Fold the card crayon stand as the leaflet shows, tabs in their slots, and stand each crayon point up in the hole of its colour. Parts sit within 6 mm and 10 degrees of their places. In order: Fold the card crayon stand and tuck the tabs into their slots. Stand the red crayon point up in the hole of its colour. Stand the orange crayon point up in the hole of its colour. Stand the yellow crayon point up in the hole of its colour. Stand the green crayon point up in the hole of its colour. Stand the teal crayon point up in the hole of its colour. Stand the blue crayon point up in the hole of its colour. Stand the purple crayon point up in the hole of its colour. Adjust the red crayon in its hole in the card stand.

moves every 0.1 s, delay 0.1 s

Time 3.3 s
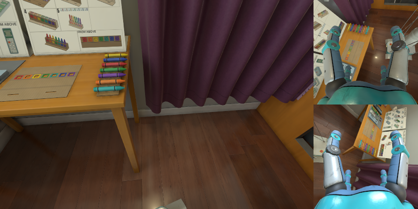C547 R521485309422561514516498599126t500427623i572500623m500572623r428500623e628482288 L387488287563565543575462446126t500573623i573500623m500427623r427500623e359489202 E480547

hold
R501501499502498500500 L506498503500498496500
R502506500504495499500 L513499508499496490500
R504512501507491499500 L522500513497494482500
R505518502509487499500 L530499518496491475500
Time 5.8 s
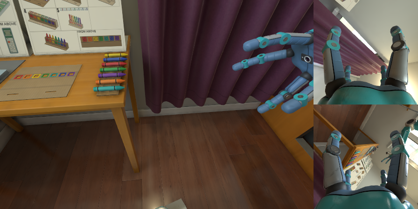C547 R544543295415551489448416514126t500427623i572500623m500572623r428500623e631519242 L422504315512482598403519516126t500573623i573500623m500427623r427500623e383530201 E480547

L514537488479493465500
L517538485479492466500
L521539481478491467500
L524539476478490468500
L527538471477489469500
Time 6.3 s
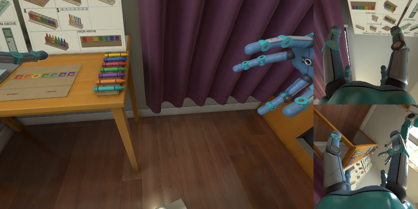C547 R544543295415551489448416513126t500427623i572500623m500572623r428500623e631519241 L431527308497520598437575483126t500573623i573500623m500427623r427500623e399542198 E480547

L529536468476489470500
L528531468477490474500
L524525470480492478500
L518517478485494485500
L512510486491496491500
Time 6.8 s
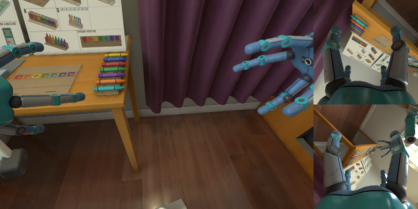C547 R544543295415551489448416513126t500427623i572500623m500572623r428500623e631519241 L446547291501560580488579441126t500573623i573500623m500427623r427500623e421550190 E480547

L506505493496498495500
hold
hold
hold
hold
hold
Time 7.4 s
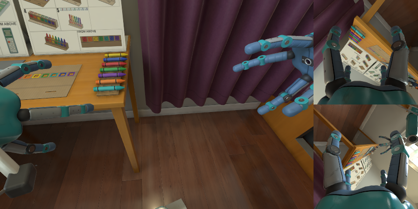C547 R544543295415551489448416513126t500427623i572500623m500572623r428500623e631519241 L449550287504566575497575434126t500573623i573500623m500427623r427500623e426550188 E480547

R500498500 L500498500
hold
R500498500 L500498500
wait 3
B500500505
B501500513
B502500524
L500499499 B503501533
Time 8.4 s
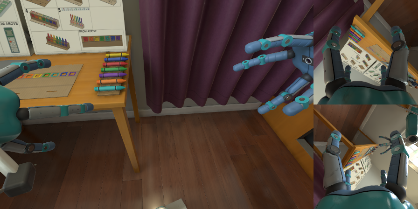C547 R544543295415551489448416513126t500427623i572500623m500572623r428500623e631519241 L449550287504566575497575434126t500573623i573500623m500427623r427500623e426550188 E480547

R499499500 B504501542
L499499500 B505501550
R499499500500499500500 B505502557
B505503563
L499499500 B506503569
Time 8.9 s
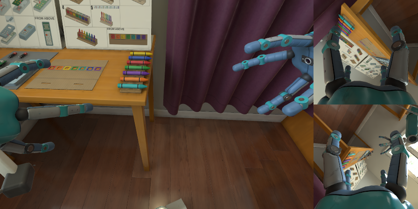C547 R544543295415551489448416512126t500427623i572500623m500572623r428500623e631519242 L449550286503566575497575434126t500573623i573500623m500427623r427500623e425550188 E480547

B507504573
B507505576
B507506578
B507507576
B507509575
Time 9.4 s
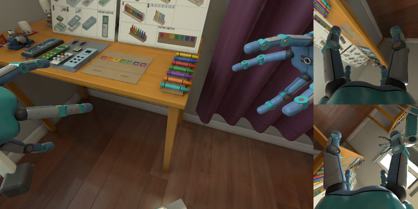C547 R544543295415551488448416512126t500427623i572500623m500572623r428500623e631519242 L448550286504566575497575434126t500573623i573500623m500427623r427500623e425550188 E480547

B508510574
B508512572
B508512565
B507513562
B506515556
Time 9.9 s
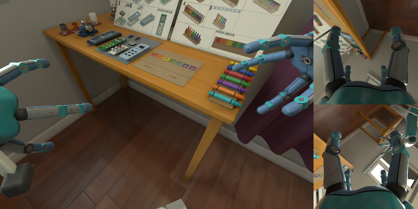C547 R544543295415551488448416512126t500427623i572500623m500572623r428500623e631519242 L448550286504566575497575434126t500573623i573500623m500427623r427500623e425550188 E480547

B505516552
B504517547
B503518537
B501519531
B500520524
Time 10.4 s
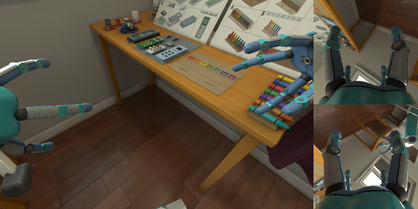C547 R544543295415551488448416512126t500427623i572500623m500572623r428500623e631519242 L448550286504566575497575434126t500573623i573500623m500427623r427500623e425550188 E480547

B499521519
B498521510
R501499499 B499522504
B505522502
B514522495
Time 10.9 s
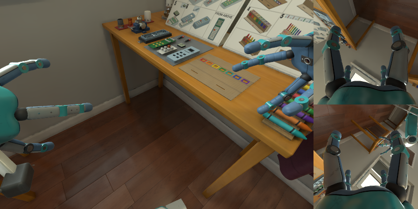C547 R544543295415551488448416512126t500427623i572500623m500572623r428500623e631519242 L448550286504566575497575434126t500573623i573500623m500427623r427500623e425550188 E480547

L499500503499500500500 B523521482
B532519477
B539519474
L500500501 B546517472
R500499500500501500500 L500500501 B552516469
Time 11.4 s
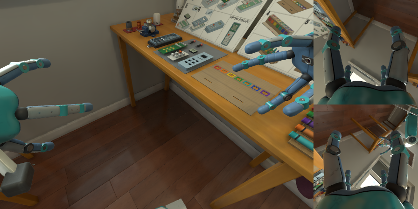C547 R544543295415551488448416512126t500427623i572500623m500572623r428500623e630519244 L449549287503567574497574433126t500573623i573500623m500427623r427500623e425550191 E480547

B557514466
B561513465
R500499500 B564511465
B565509464
B564508464
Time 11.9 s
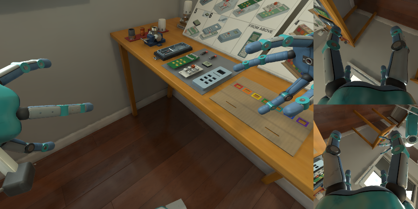C547 R544543295415551489448416513126t500427623i572500623m500572623r428500623e630519244 L449550287503567574497574433126t500573623i573500623m500427623r427500623e424550193 E480547

B563506464
B561504465
B556503465
B550501468
R501498497500500500500 B544500472
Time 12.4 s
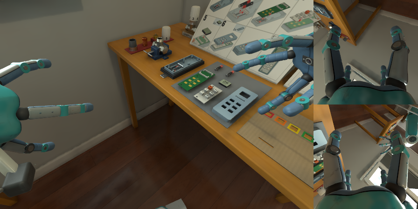C547 R544543295415551489448416513126t500427623i572500623m500572623r428500623e632519240 L449550286504567574497574433126t500573623i573500623m500427623r427500623e426550188 E480547

B537500478
B529499481
L501498498 B521499482
B511498486
R501498499 B503498491
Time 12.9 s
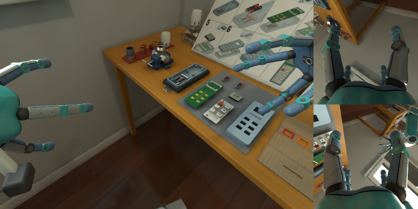C547 R544543295415551489448416513126t500427623i572500623m500572623r428500623e632519241 L449550286503567574497574433126t500573623i573500623m500427623r427500623e426550188 E480547

B500497490
B500497483
B500497474
B500496465
R501499499 B500496456
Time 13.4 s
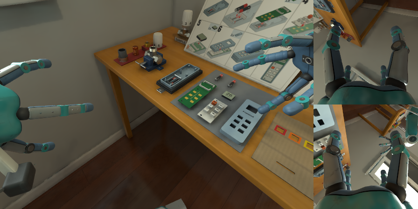C547 R544543295415551489448416513126t500427623i572500623m500572623r428500623e631519242 L449550287503567574497574433126t500573623i573500623m500427623r427500623e426550189 E480547

L501499500 B500495448
B500494441
B500494435
B500493429
B500492424
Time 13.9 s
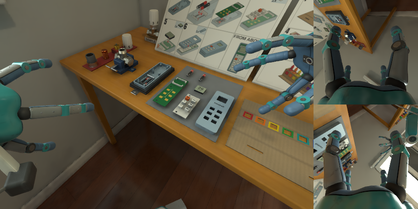C547 R544543295415551489448416513126t500427623i572500623m500572623r428500623e631519241 L449550287503567574497574433126t500573623i573500623m500427623r427500623e426551189 E480547

B501490421
B501489419
B502488419
L500499500 B502487420
B502486423
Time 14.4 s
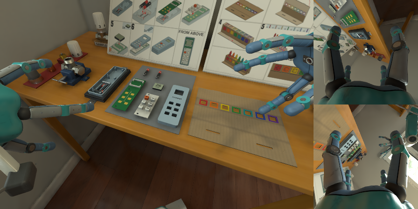C547 R544543295415551489448416513126t500427623i572500623m500572623r428500623e631519241 L449550287503567574497574433126t500573623i573500623m500427623r427500623e426551189 E480547

B501485427
B500483431
B500482434
B499481439
B499480445
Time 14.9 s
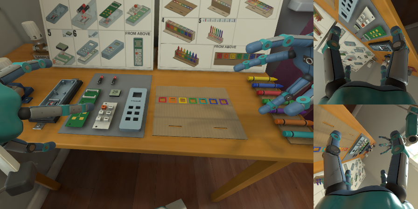C547 R544543295415551489448416513126t500427623i572500623m500572623r428500623e632519241 L449550287503567574497574433126t500573623i573500623m500427623r427500623e426551189 E480547

B498479450
B498478459
B498477466
B497476473
B497476485
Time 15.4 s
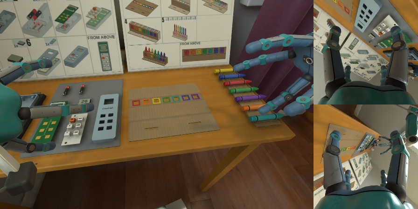C547 R544543295415551489448416513126t500427623i572500623m500572623r428500623e631519241 L449550287503567574497574433126t500573623i573500623m500427623r427500623e426551189 E480547

B496475490
hold
R500499500 L500499499
hold
hold
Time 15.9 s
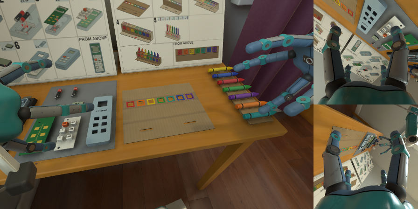C547 R544543295415551489448416513126t500427623i572500623m500572623r428500623e631519241 L449550287503567574497574433126t500573623i573500623m500427623r427500623e426550189 E480547

B500500500
Lt500493503i495500502m500505502r505500502
Lt500466509i480500507m500520507r520500507
R502498497 L502498499t500439505i461500509m500539509r539500509
R504498495 Lt500422489i453500506m500547506r547500506
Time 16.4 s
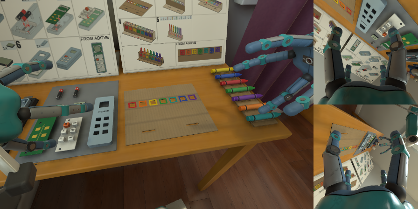C547 R544543295415551489448416513126t500427623i572500623m500572623r428500623e632519240 L449550286504567574497574433126t500569625i571500624m500429624r429500624e426550188 E480547

L501499500t500434478i465500502m500535502r535500502
R499499502
Li489500498m500511498r511500498
Li493500499m500508499r507500499
R500499500 Lt500496497
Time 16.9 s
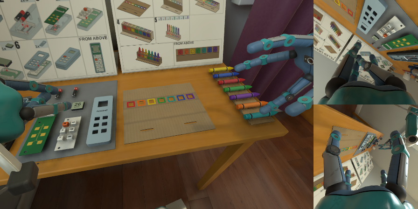C547 R545543295415551489448416513126t500427623i572500623m500572623r428500623e632519241 L450550287503567574497574433000t500480614i522500631m500475632r478500631e426550189 E480547

L499499500e485498504
Lt500497497m500504499e465494511
L499499499m500505499e455490516
Lt500497497e455486518
L500500499m500504499e458483520
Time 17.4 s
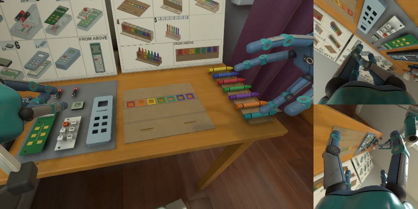C547 R545543295415551489448416513126t500427623i572500623m500572623r428500623e632519241 L449550287503567574497574433000t500481614i518500631m500474632r482500631e414548193 E480547

Lm500503499e460481522
Le463478524
Le467476525
L500499499499500500500m500503499e470474526
Le473472526
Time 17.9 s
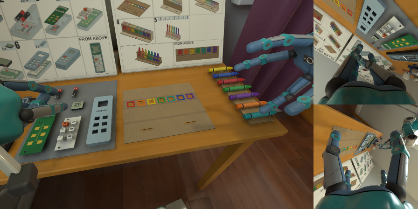C547 R545543295415551489448416513126t500427623i572500623m500572623r428500623e632519241 L449550287503566575497575434000t500481614i518500631m500475631r482500631e393537206 E480547

L499499500e476471526
Lm500503499e479470527
L500499499e482469527
Lm500504499e486468527
Lt500497498e489467528
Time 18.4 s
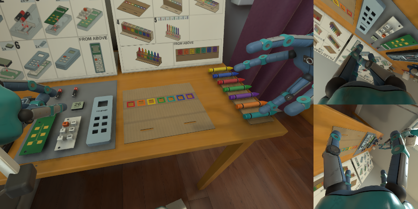C547 R545543295415551489448416513126t500427623i572500623m500572623r428500623e632519241 L449550287503567574497574433000t500480613i518500631m500476631r482500631e381521221 E480547

R499500500t500506500i494500500m500494500r506500500 L501500501e494472526
R499500502500501500500t500512500i488500500m500488500r512500500 L505502504499499500500t500498498e503488519
R499502505500502501500t500511500i489500500m500489500r511500500 L512505509498498500500t500497497
R499504509501503501500t500509499i490500499m500490499r510500499 L521508516498498500500
R498506512501503501500t500506500i490500500m500490500r510500500 L527511522497497500500t500499499
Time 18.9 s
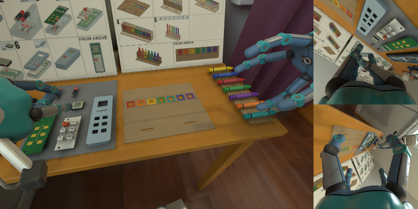C547 R544544296414551490449415514111t500438624i562500624m500562624r438500624e631520241 L452551289502568574498574432000t500480613i518500631m500476630r482500631e380511233 E480547

R498507514501504501500t500505500i489500500m500489500r511500500 L530514525497496500500t500499499e536513525
R498507515501505501500t500505500i488500500m500488500r512500500 L532515526497496500500e538510525
R497507515501504501500t500506500i489500500m500489500r511500500 L532514525497496500500t500498498e539509522
R497507514501504501500t500508500i489500500m500489500r511500500 L532513526497496500500e540508519
R497507514501505502500t500508500i488500500m500488500r512500500 L532514526497496500500t500497498e541506517
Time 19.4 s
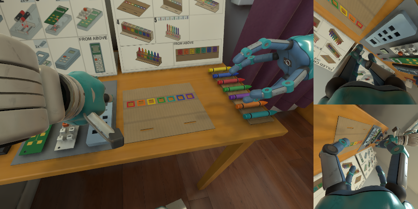C547 R543547304413549497451414516089t500446623i548500623m500548623r452500623e628523244 L467558301498571570503570429000t500480613i518500631m500476630r482500631e400518246 E480547

R498507514501505502500t500509500i488500500m500488500r512500500 L532514525497496499500e542504515
R498507514501504501500t500508500i495500500m500495500r505500500 L532514525497496499500t500498498e543502513
R498507515501504501500t500511500i494500500m500494500r506500500 L531514526497496500500t500497498e545500512
R497507515501505501500t500512500 L531514526497496500500e546498510
R497507514501505501500t500504499i491500498m500491498r509500498 L529513523497496499500t500499499e544496507
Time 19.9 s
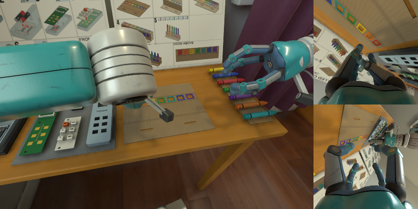C547 R542552313412547506455413518060t500460623i534500624m500534624r466500624e624527246 L486568316492576564509565424000t500480613i518500631m500476630r482500631e424520254 E480547

R498506513501504501500t500501500i498500500m500498500r502500500 L521511517498497500500t500498498
R498505512501503501500t500504499i495500499m500495499r505500499 L513510511499498500500
R498504509501503501500t500513497i486500495m500486495r514500495 L507507506t500499499
R499502505t500503500i502500500m500502500r498500500 L502503502e504496503
hold
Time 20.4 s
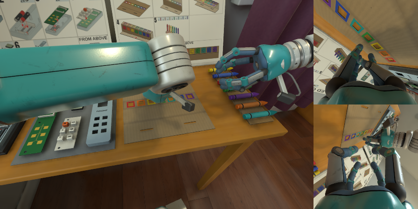C547 R540556320411545513458411520041t500471622i525500622m500525622r475500622e620531248 L496575325489579561514562423000t500480613i518500631m500476630r482500631e441518255 E480547

R500499500
Lt500498498
hold
hold
L502502495t500497498
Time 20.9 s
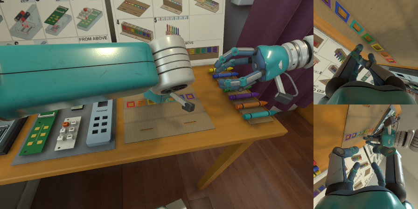C547 R540557321411545513458411520047t500470623i530500623m500530623r470500623e620531248 L496575325490579561514562423000t500480613i518500631m500476630r482500631e441517256 E480547

L503504491500501500500
R501499498 L504506491t500498498
L503507493t500497498e501499501
R500499498500501500500 L502505494e501496503
R500499498 L501503495t500499499e499498502
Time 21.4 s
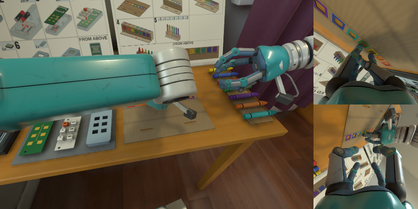C547 R540557320411544513458411520047t500470623i530500623m500530623r470500623e620531248 L498578321490579561513562423000t500480613i518500631m500476630r482500631e441518256 E480547

R501499497 L502502488t500498498i501500500r499500500e497505496
R501500498 L503502479499500500500e494510493
R501500498 L504502473499501500500t500496497i501500500r499500500
R500500498 L505502470
R500499498 L505502470
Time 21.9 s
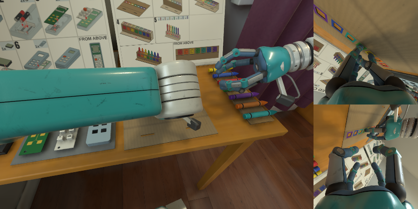C547 R541557319412545514459411520047t500470623i530500623m500530623r470500623e620531247 L499579314491578562512562423000t500480613i517500630m500476630r482500631e439520254 E480547

R501499497 L504502471t500498498
L504500475t500499499
R500499498 L503499481499501500500t500498498i502500500
R500499498500501500500 L503496487t500499499
R500499498 L504493488501501500500t500497497
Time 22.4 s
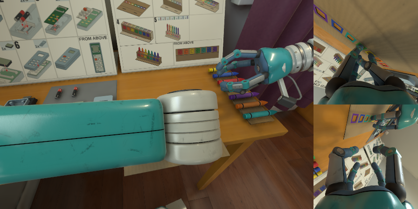C547 R541557318412545514459411520047t500470623i530500623m500530623r470500623e620531245 L501578300491578562511562423000t500479613i518500630m500476631r482500631e437524251 E480547

R501499498 L507494478504503501500i500500501e500502497
R501500498 L511497466506504501500i499500500m500503499e502506494
R501500498 L513499460508505501500t500497497e505509490
R500500498 L514500460508505501500e507510489
R500500498 L511501468506504500500t500497497
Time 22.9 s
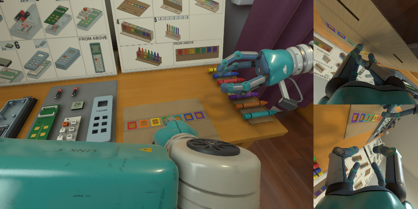C547 R541557318412545515459411521047t500470623i530500623m500530623r470500623e620531244 L506577286494573568506569428000t500479612i518500631m500476630r482500631e437527248 E480547

R499501498 L506503481t500496496
L502501492
R500500500
Lt500498498
hold
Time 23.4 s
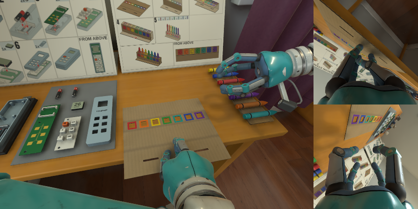C547 R541558317412545515459411521047t500470623i530500623m500530623r470500623e620531244 L509578277497569572504572431000t500478611i517500630m500475630r482500631e440530244 E480547

hold
R498499500 Lt500496496 B500499498
R497499501 L499499501t500498498 B500499495
R497499501500499500500 L498499501501499500500 B499499490
R497499501 L497499500 B499499486
R496498500501499500500 L498499498500499500500 B500499482
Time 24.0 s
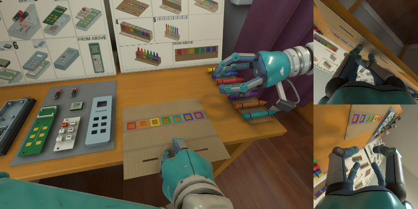C547 R540558317412545515459411521047t500470623i530500623m500530623r470500623e620531244 L509578277496569572504572431000t500478612i517500630m500475630r482500631e440530244 E480547

R494498502501498500500 L496499500500498500500t500495496 B499498480
R491499505500497500500 L494499502500497500500 B499498480
R488499505500497500500 L493499501500497500500t500498498 B499497477
R487499505500497500500 L493499501500497500500t500501500 B499497477
R487499504500496500500 L492499501500496500500 B499496477
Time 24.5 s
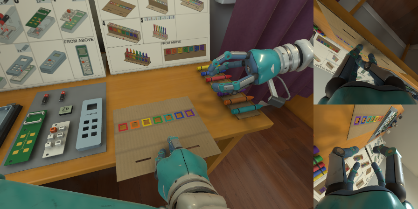C547 R536558320411544511458411518047t500470623i530500623m500530623r470500623e617532249 L506578278493569572507573432000t500478611i518500630m500475630r482500631e438531244 E480547

R487499505500496500500 L492499501500496500500 B499495478
R485499505500496500500 L492499501500496500500t500499499 B498495479
R486499504500496500500 L492498501500496500500 B498494480
R488499503500497500500 L493498500500496500500t500498499m500503500 B499493481
R489498503500497500500 L495499500500497501500 B499493485
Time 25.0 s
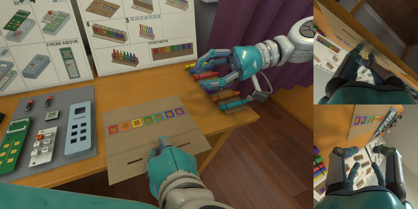C547 R528558322411545504457411515047t500470623i530500623m500530623r470500623e613534257 L501578278488569572512573432000t500480612i518500630m500476630r482500631e436531243 E480547

R490498503500497500500 L495499500500497501500t500498498 B499492489
R491499501500497500500 L495499499500497500500t500499499e498499501 B499492492
R493498500 L496499498 B499491496
R495498501500499500500 L497499499500499500500
R496499501500499500500 L498499500500499500500
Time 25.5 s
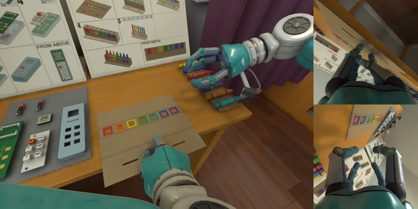C547 R522558323410544500456411513047t500470623i530500623m500530623r470500623e609535262 L498578278484569571515573433000t500480613i518500630m500475631r482500631e435531243 E480547

R497499500500499500500 L499499500500499500500
hold
L500498499
R500499500
Lm500504499
